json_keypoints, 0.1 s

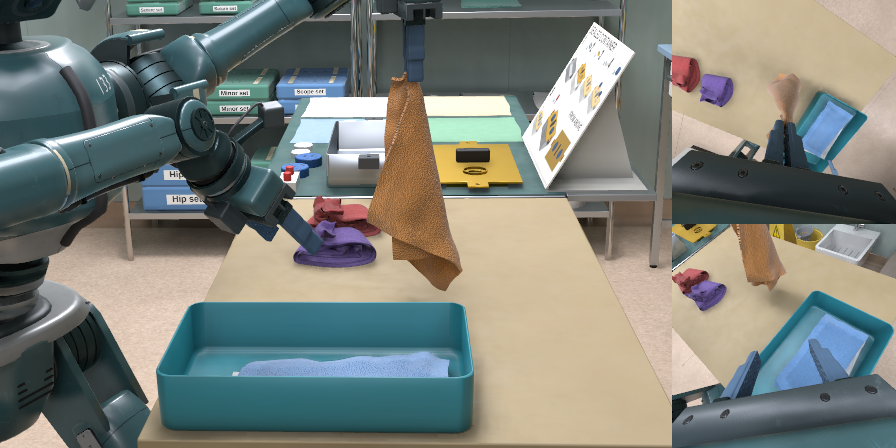R 373 83 186, 18 66 -73, 97 -24 2, 67. L 410 328 341, 0 1 -100, 66 -75 0, 4. Base. Camera 1017 -852 576, -50 81 -32, 85 52 -3
{"right": {"points": [350.9, 3.4, 272.7, 330.7, 93.5, 184.6, 414.8, 72.4, 186.5]}, "left": {"points": [409.9, 327.5, 460.8, 418.4, 319.5, 340.7, 402.5, 337.5, 340.8]}, "base": [0.0, 0.0, 0.000]}

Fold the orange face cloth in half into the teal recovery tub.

{"right": {"points": [347.1, 14.2, 270.4, 330.5, 106.8, 184.2, 413.9, 83.5, 186.6]}, "left": {"points": [407.3, 329.1, 460.5, 417.0, 321.3, 340.4, 398.3, 339.1, 340.5]}, "base": [-0.1, 0.2, 0.000]}
